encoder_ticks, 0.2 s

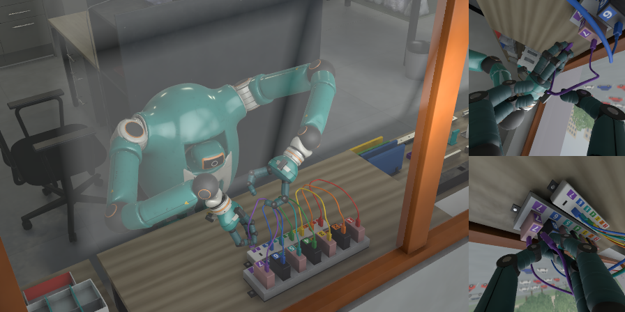R joints 72 46 -30 96 77 -90 -73, 555 -101 156, 26 43 -86, -62 76 19, 0, tips 0 -5 143, 12 11 148, -12 -3 142. L joints 127 55 -109 91 -6 34 42, 525 -53 265, 9 -84 -54, 92 28 -29, 36, tips 0 27 130, 12 -26 131, -12 -26 130. Torso joints 467. Base. Camera 1539 -737 1233, -71 43 -55, 54 84 -4
2873,2575,1705,3141,2928,1027,1221,0,0,-5,143,12,11,148,-12,-3,142,3490,2670,813,3079,1984,2435,2522,36,0,27,130,12,-26,131,-12,-26,130,467,0,0,2048

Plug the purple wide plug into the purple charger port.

2853,2588,1714,3188,2913,1026,1314,0,0,27,119,12,-24,127,-12,-21,129,3517,2699,794,3087,1994,2466,2513,36,0,27,130,12,-26,131,-12,-27,130,467,0,0,2048
